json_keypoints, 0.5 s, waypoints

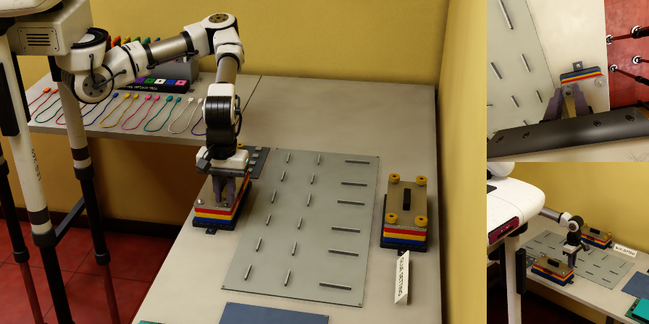R 594 -166 83, 0 -1 -100, -99 11 0, 21. Base. Camera 827 -1415 929, -13 85 -51, 99 12 -4
{"arm": {"points": [593.3, -165.1, 202.5, 613.7, -168.1, 82.6, 573.4, -163.6, 82.5]}, "base": [0.0, 0.0, 0.000]}

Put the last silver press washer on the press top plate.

{"arm": {"points": [593.3, -165.0, 191.5, 608.9, -167.5, 71.5, 578.3, -164.0, 71.4]}, "base": [-0.1, 0.0, 0.000]}
